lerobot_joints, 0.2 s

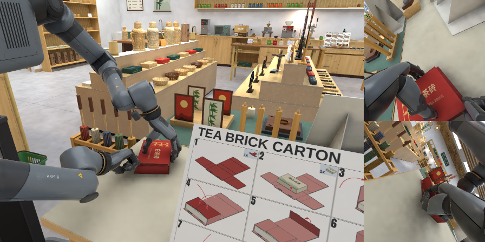R joints 46 33 -98 83 -87 -13 117, 394 107 3, 43 30 -85, 0 94 34, 0, tips 35 77 94, 30 111 120, 6 41 64, -13 38 60. L joints 11 47 -49 113 17 -74 70, 459 189 42, -25 -6 -97, -94 -21 26, 83, tips 17 4 123, 28 -95 125, 6 -95 125, -17 -96 121. Torso joints 764. Base. Camera 690 -467 473, -21 89 -40, 97 23 1
{"right_j1.pos": 45.6, "right_j2.pos": 33.4, "right_j3.pos": -98.0, "right_j4.pos": 83.4, "right_j5.pos": -87.3, "right_j6.pos": -12.6, "right_j7.pos": 116.5, "right_grip.pos": 0, "right_thumb_x.pos": 35.3, "right_thumb_y.pos": 77.3, "right_thumb_z.pos": 94.4, "right_index_x.pos": 29.6, "right_index_y.pos": 111.2, "right_index_z.pos": 120.3, "right_middle_x.pos": 5.6, "right_middle_y.pos": 40.9, "right_middle_z.pos": 64.1, "right_ring_x.pos": -13.0, "right_ring_y.pos": 37.7, "right_ring_z.pos": 59.6, "left_j1.pos": 10.7, "left_j2.pos": 47.2, "left_j3.pos": -48.5, "left_j4.pos": 113.2, "left_j5.pos": 17.4, "left_j6.pos": -74.0, "left_j7.pos": 69.7, "left_grip.pos": 86, "left_thumb_x.pos": 16.5, "left_thumb_y.pos": 4.1, "left_thumb_z.pos": 123.1, "left_index_x.pos": 27.9, "left_index_y.pos": -94.6, "left_index_z.pos": 124.8, "left_middle_x.pos": 5.6, "left_middle_y.pos": -95.2, "left_middle_z.pos": 124.5, "left_ring_x.pos": -17.0, "left_ring_y.pos": -96.4, "left_ring_z.pos": 121.2, "t1.pos": 764.0, "forward.pos": 0.0, "left.pos": 0.0, "turn_left.pos": 0.0}

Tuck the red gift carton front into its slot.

{"right_j1.pos": 44.2, "right_j2.pos": 33.8, "right_j3.pos": -97.7, "right_j4.pos": 84.1, "right_j5.pos": -84.3, "right_j6.pos": -12.8, "right_j7.pos": 112.6, "right_grip.pos": 0, "right_thumb_x.pos": 35.3, "right_thumb_y.pos": 77.4, "right_thumb_z.pos": 94.6, "right_index_x.pos": 29.5, "right_index_y.pos": 110.4, "right_index_z.pos": 120.7, "right_middle_x.pos": 5.6, "right_middle_y.pos": 41.1, "right_middle_z.pos": 63.9, "right_ring_x.pos": -12.9, "right_ring_y.pos": 37.7, "right_ring_z.pos": 59.5, "left_j1.pos": 10.6, "left_j2.pos": 46.9, "left_j3.pos": -49.0, "left_j4.pos": 112.3, "left_j5.pos": 17.3, "left_j6.pos": -73.5, "left_j7.pos": 69.7, "left_grip.pos": 72, "left_thumb_x.pos": 16.8, "left_thumb_y.pos": 2.7, "left_thumb_z.pos": 123.7, "left_index_x.pos": 28.0, "left_index_y.pos": -91.2, "left_index_z.pos": 125.6, "left_middle_x.pos": 5.6, "left_middle_y.pos": -94.6, "left_middle_z.pos": 125.3, "left_ring_x.pos": -17.1, "left_ring_y.pos": -95.7, "left_ring_z.pos": 121.3, "t1.pos": 763.5, "forward.pos": 0.0, "left.pos": 0.0, "turn_left.pos": 0.0}
